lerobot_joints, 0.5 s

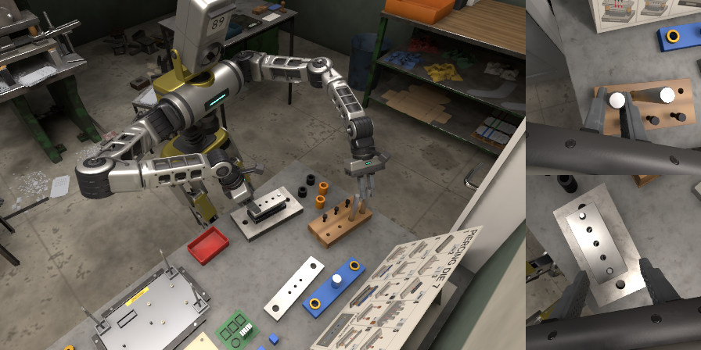R joints 124 62 -123 127 -81 56 4, 393 -173 126, 22 33 -92, 83 -56 0, 65. L joints 98 16 -105 57 -79 54 5, 660 61 123, 41 -28 -87, -57 -82 0, 17. Torso joints 387. Base. Camera 836 -658 935, -44 53 -73, 79 61 -3
{"right_j1.pos": 123.6, "right_j2.pos": 61.8, "right_j3.pos": -122.7, "right_j4.pos": 126.8, "right_j5.pos": -80.8, "right_j6.pos": 55.6, "right_j7.pos": 4.2, "right_grip.pos": 59, "left_j1.pos": 98.5, "left_j2.pos": 15.8, "left_j3.pos": -104.9, "left_j4.pos": 56.5, "left_j5.pos": -78.9, "left_j6.pos": 54.4, "left_j7.pos": 5.2, "left_grip.pos": 16, "t1.pos": 386.9, "forward.pos": 0.0, "left.pos": 0.0, "turn_left.pos": 0.0}

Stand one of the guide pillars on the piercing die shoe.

{"right_j1.pos": 127.7, "right_j2.pos": 75.9, "right_j3.pos": -122.7, "right_j4.pos": 132.3, "right_j5.pos": -85.8, "right_j6.pos": 57.9, "right_j7.pos": 9.8, "right_grip.pos": 59, "left_j1.pos": 104.3, "left_j2.pos": 16.4, "left_j3.pos": -102.6, "left_j4.pos": 58.0, "left_j5.pos": -77.0, "left_j6.pos": 60.4, "left_j7.pos": 6.3, "left_grip.pos": 7, "t1.pos": 387.0, "forward.pos": 0.0, "left.pos": 0.0, "turn_left.pos": 0.0}
